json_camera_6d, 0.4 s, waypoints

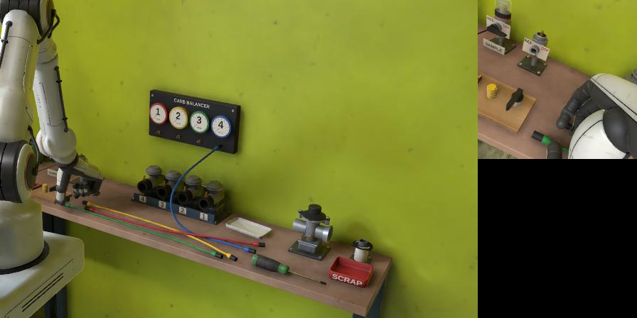R -518 131 1699, -28 87 41, 46 -26 85, 10, tips 24 44 155, 25 90 157, 9 61 105, -14 57 94, -31 55 85. Base. Camera 724, 7 -95 -32
{"arm": {"position": [-0.518, 0.131, 1.699], "rotation": [-0.844, -0.426, 0.325, 0.458, -0.258, 0.851], "gripper": 0.010, "thumb": [0.024, 0.044, 0.155], "index": [0.025, 0.090, 0.157], "middle": [0.009, 0.061, 0.105], "ring": [-0.014, 0.057, 0.094], "little": [-0.031, 0.055, 0.085]}, "base": [0.000, 0.000, 0.000]}

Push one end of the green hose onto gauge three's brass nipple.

{"arm": {"position": [-0.520, 0.137, 1.701], "rotation": [-0.844, -0.427, 0.324, 0.457, -0.258, 0.851], "gripper": 0.010, "thumb": [0.024, 0.044, 0.155], "index": [0.025, 0.090, 0.156], "middle": [0.009, 0.061, 0.105], "ring": [-0.014, 0.057, 0.093], "little": [-0.029, 0.055, 0.085]}, "base": [0.000, 0.000, 0.000]}
